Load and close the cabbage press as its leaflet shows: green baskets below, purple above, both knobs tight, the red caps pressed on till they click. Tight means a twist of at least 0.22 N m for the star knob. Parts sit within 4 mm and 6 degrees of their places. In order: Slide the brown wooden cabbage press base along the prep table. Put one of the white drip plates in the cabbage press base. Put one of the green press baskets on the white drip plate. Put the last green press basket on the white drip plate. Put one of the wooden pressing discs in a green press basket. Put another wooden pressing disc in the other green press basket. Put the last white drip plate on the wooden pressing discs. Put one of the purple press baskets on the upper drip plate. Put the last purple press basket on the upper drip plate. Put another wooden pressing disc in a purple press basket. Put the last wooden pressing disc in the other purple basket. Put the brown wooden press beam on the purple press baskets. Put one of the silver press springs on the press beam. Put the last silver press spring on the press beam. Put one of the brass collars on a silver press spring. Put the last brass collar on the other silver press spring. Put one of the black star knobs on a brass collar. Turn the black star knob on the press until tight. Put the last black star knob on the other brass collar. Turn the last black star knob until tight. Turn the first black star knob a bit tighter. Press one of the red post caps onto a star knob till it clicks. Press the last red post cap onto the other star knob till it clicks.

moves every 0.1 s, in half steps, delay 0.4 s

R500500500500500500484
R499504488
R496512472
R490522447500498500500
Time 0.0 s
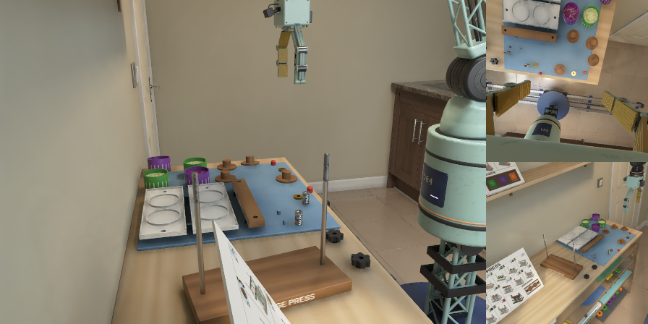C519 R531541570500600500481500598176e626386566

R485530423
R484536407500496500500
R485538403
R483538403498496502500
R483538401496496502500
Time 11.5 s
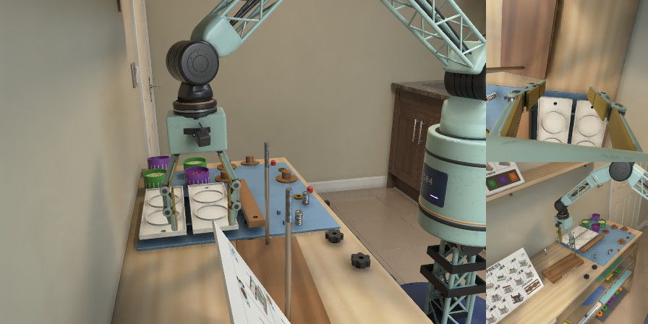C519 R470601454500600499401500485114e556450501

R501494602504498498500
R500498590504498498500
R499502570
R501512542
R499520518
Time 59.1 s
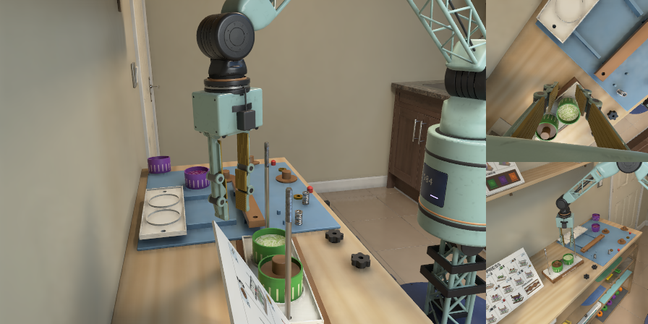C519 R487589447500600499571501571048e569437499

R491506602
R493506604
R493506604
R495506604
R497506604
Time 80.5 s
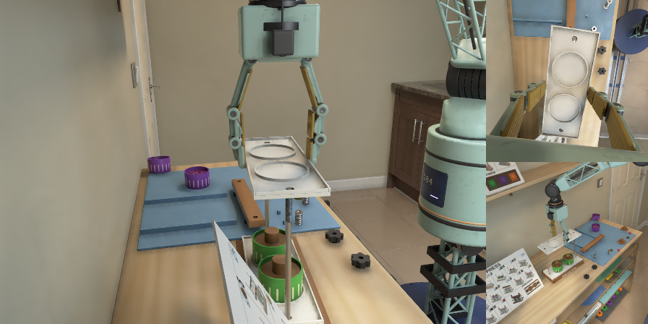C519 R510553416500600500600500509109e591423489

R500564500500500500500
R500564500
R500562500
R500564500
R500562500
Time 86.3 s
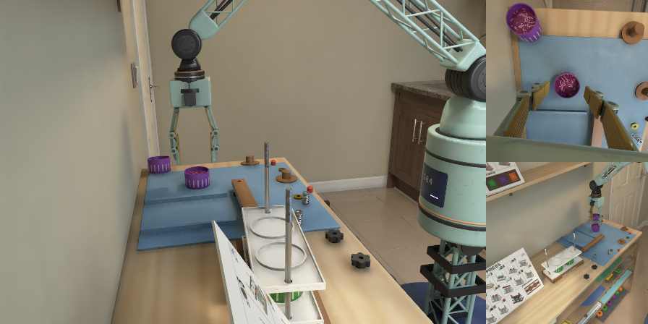C519 R455595549501600500600499508096e548439556

R500526500
R500534500
R500534500
R500530500
R500528500
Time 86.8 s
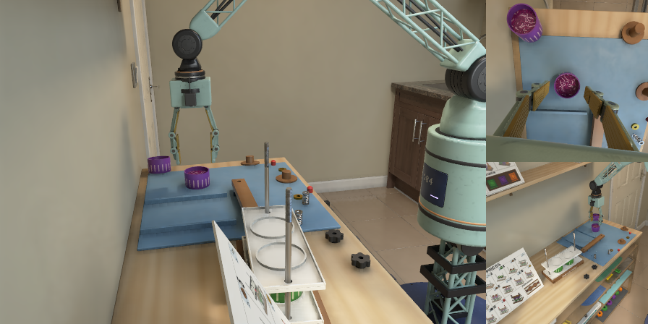C519 R455596549500600500600500509096e548439556

R500522500
R500520500
hold
R500502500
R500500500
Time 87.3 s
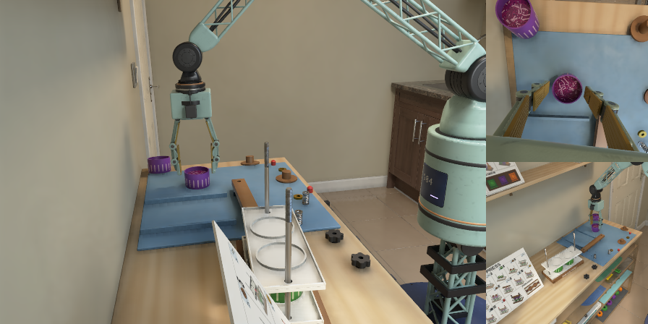C519 R455605549500600500600500509096e544444555

hold
R500500500500500500474
hold
hold
hold
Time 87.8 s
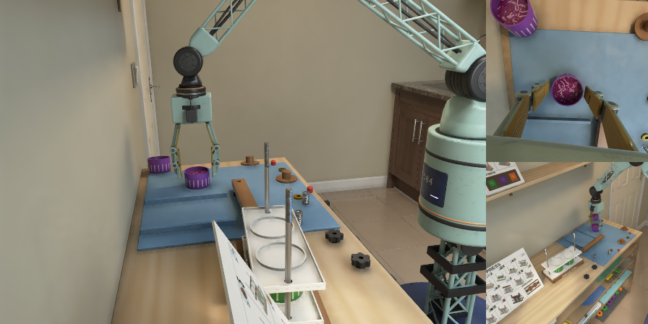C519 R455607549500600500600500509096e543445555

hold
hold
hold
hold
R500482500
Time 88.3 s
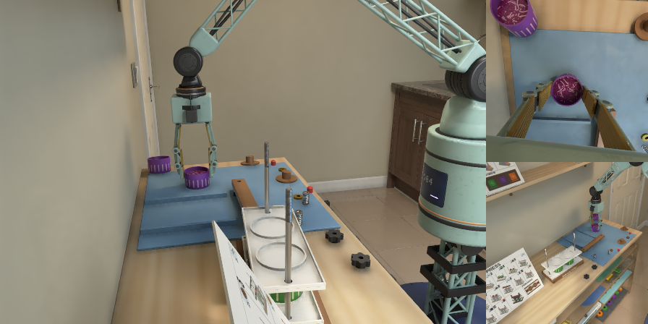C519 R455607549500600500600500509078e543445555

R503462492
R510452469
R516458441
R522466415
R525472401
R525476397
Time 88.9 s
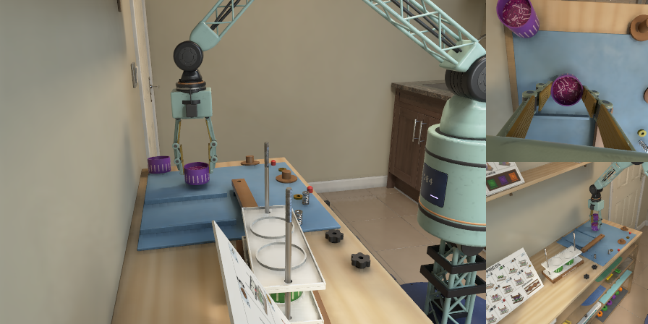C519 R455602548500600500600500509078e545443555

R527474398
R527474400
R529476400
R529476400
R527474398
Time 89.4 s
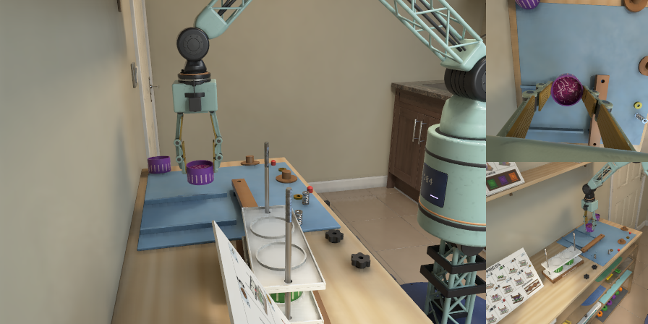C519 R462594523500600501600500509078e552436542

R525476397
R527476400
R527476400
R527476398
R527476398
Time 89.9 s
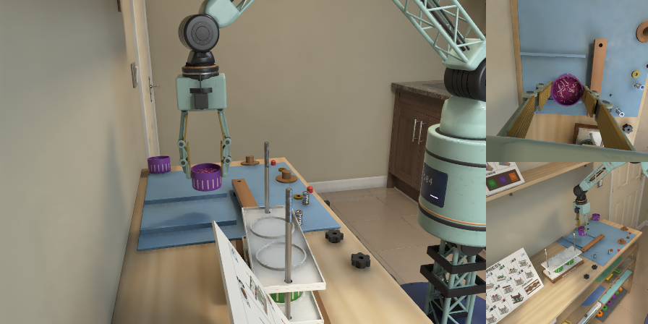C519 R469587495500600501600500509078e559433526

R527476400
R527476400
R529478398
R533480398
R535482400
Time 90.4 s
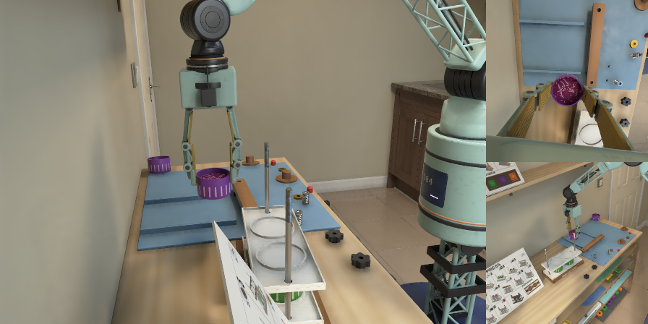C519 R477580466500600501600500509078e566432512

R539484402
R543488403
R551494407
R557498408
R562504412
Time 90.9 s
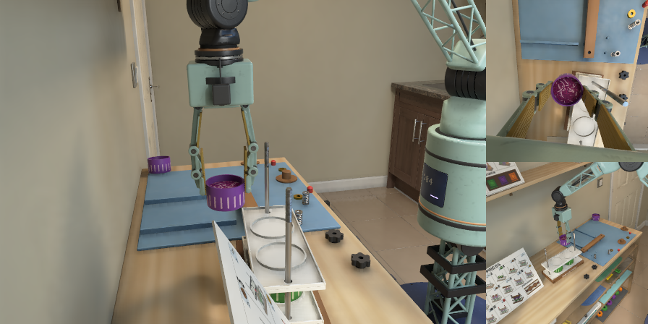C519 R486575438500600501600500509078e572435497

R564510418
R561514432
R552514447
R532520468
R513526489
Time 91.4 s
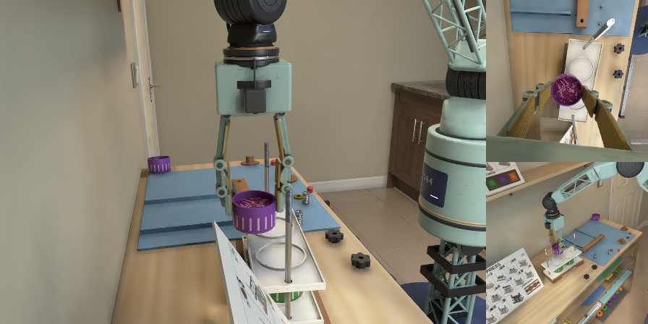C519 R501574413500600501600500509078e580437483

R502518498
hold
hold
hold
hold
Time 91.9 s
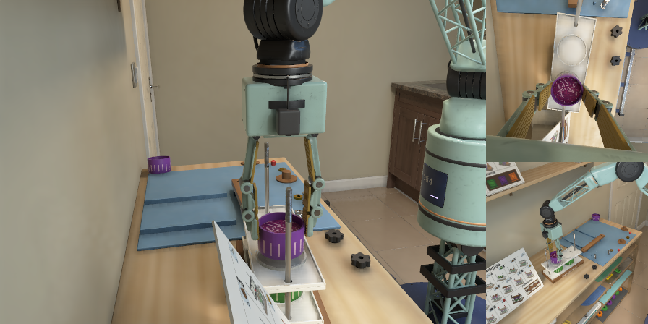C519 R511580403500600501600500509078e585439475

R502504500
R502512500
R500516500
R500516500
R500510500
hold
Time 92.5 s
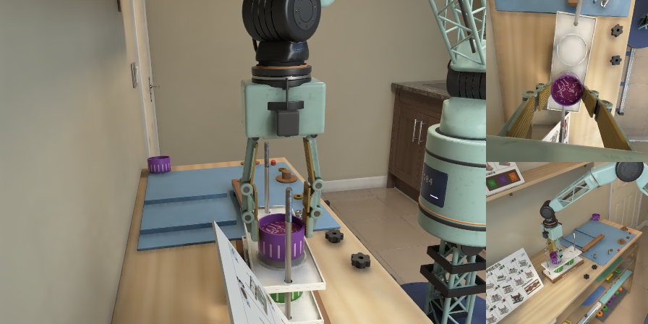C519 R511580403500600500600500509078e584439476

hold
hold
R500500500500498500514
hold
hold
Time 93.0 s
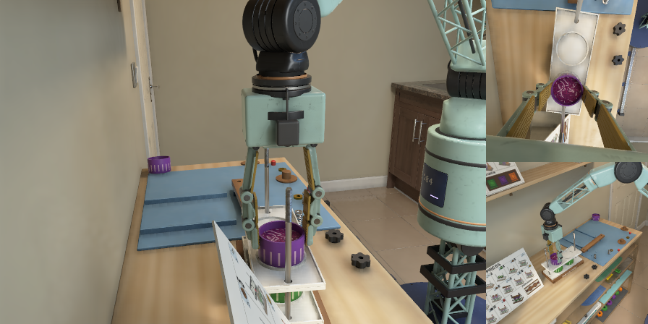C519 R511584403500600500600500509078e583441475

hold
hold
hold
hold
hold
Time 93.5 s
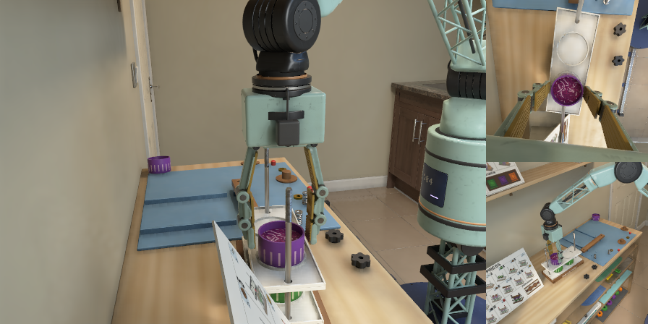C519 R511584403500600500600500510093e583441475

R500480500
R500460502500500500503
R499450516500494500500
R494456536498488500500
R489472567498478500500
R485488595498470498500
R481498605496468498500
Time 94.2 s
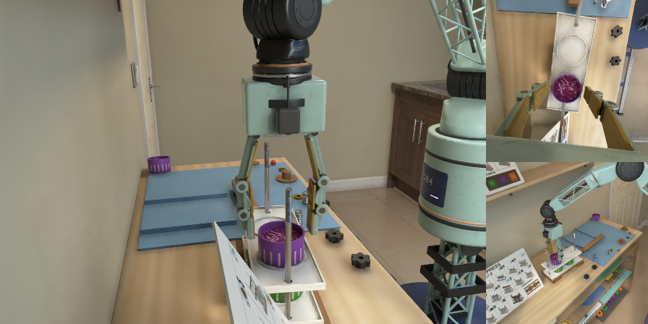C519 R511578403500600500599500510096e585439476

R478498609496466500500
R476500609498468500500
R473502606500470500500
R469504606500470498500
R467504604500470500500
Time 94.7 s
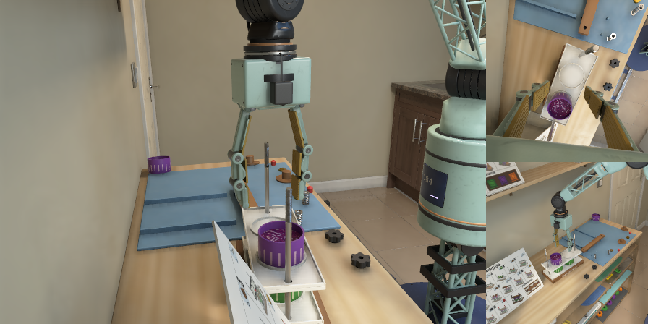C519 R507573426500600496594501535096e585428490

R461510602500472500500
R459512601500474500500
R451512599500478500500
R447514595500480502500
R443518594500480502500
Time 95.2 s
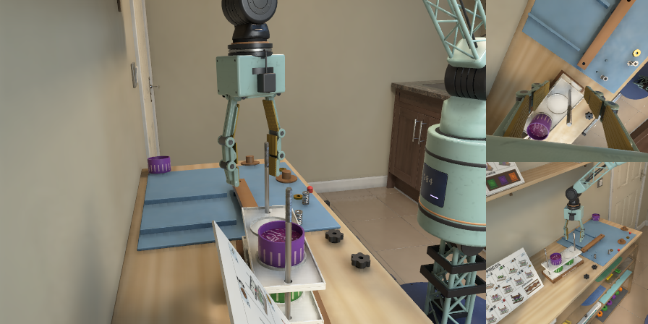C519 R499574455501600493579504561096e581421508

R443518592500482502500
R441516592500484502500
R440514590502484502500
R439514592502484504500
R439516592500484504500
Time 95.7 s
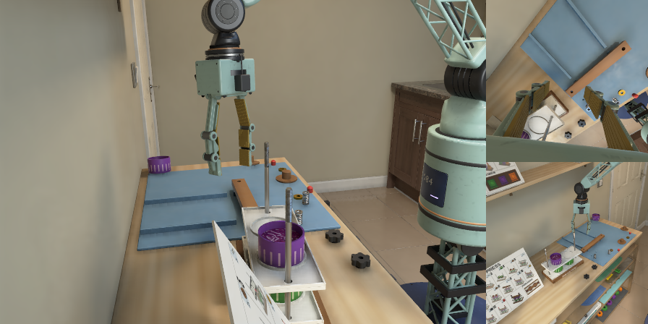C519 R484578482502600491564506577096e572422523

R441514592500486504500
R440514590500486504500
R442514590500486504500
R441512592500486504500
R439512592500486504500
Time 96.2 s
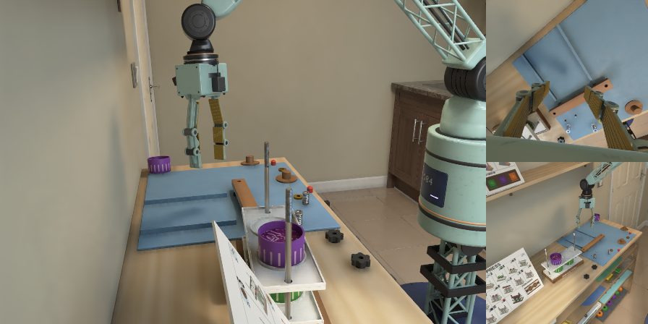C519 R468582508503599489550508586096e560429537

R437512592500486504500
R439512592500486504500
R439512592500486504500
R440514590502486504500
R439514592502488504500
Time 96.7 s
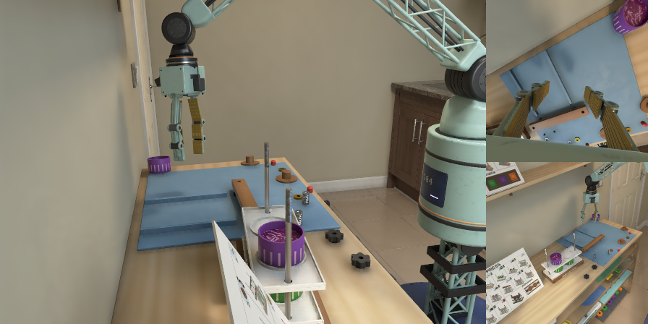C519 R451585533503599488537510592096e550438551

R439514592500488504500
R439512592500486504500
R438514590500486506500
R440514588500486506500
R446512580500488504500
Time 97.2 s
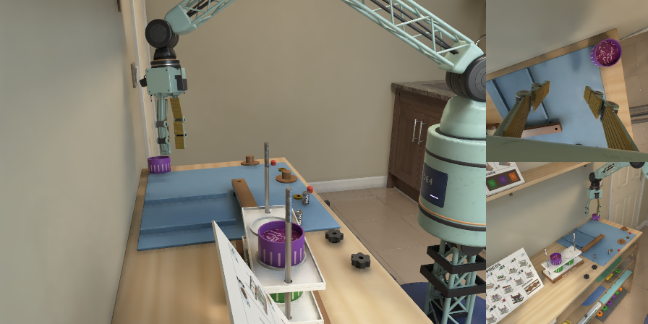C519 R435588559504599487524512596096e539451566

R455514567500492504500
R471522542500494504500
R487526517
R494518502
R498504498
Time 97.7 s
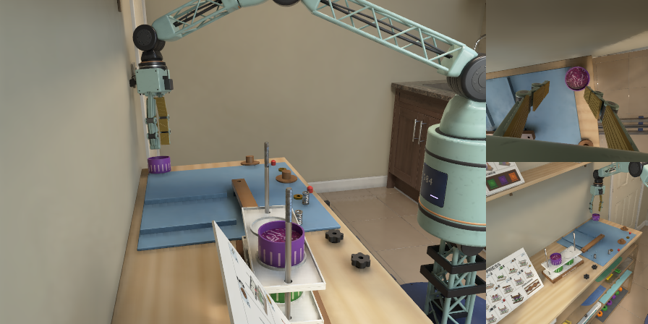C519 R419591583504599485511514598096e528471581

hold
hold
hold
hold
R500512502
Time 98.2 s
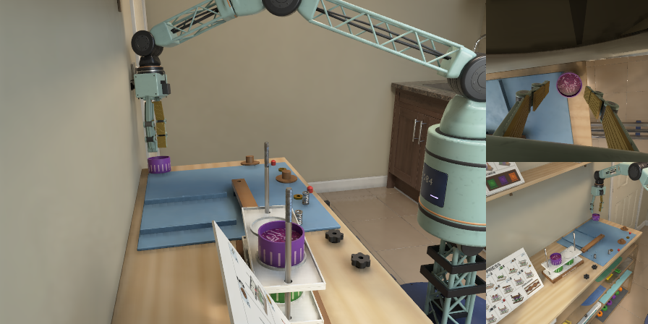C519 R416595587503599485509515599096e526478585

R500526504
R498536504
R500536502502500502500
R500532498
R500526496
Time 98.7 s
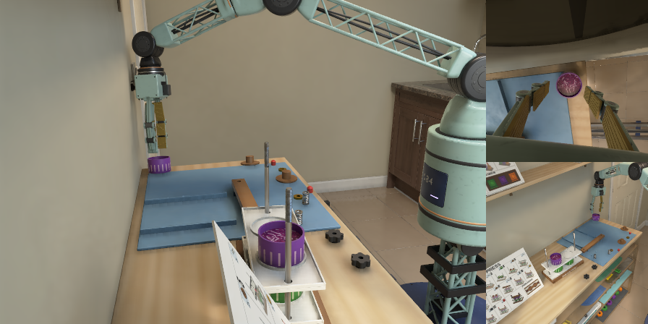C519 R416597587503599485509514599096e526478584

R500524498
R498520498
R498510498
hold
hold
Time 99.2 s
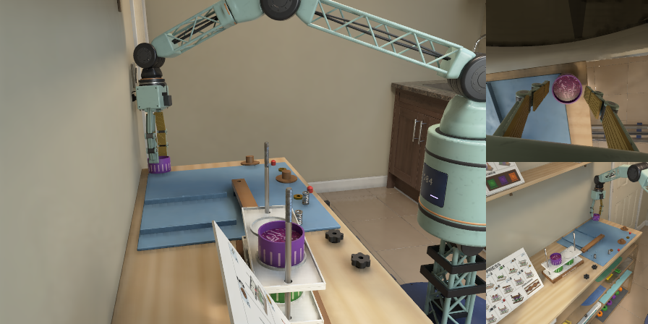C519 R416606587502599486508514599096e524481584

hold
R500500500500500500474
hold
hold
hold
hold
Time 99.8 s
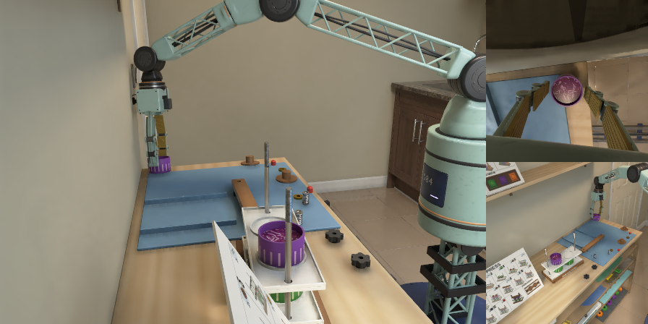C519 R416608587502599486508514599096e524482584

hold
hold
hold
R500480498
R503462492
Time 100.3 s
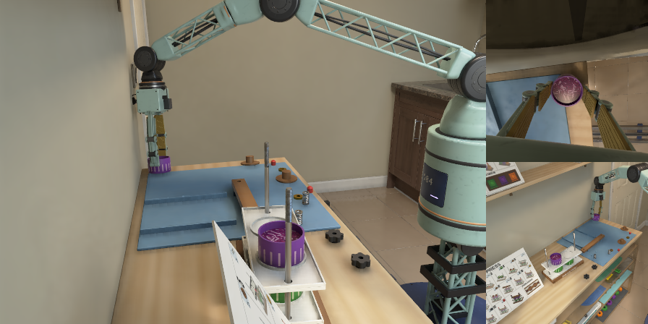C519 R416608587502599486508514599079e524482584

R514452471502502500500
R526462444502504500500
R538468420504504498500
R542472409504504498500
R545476403502504498500
R547478403502506496500
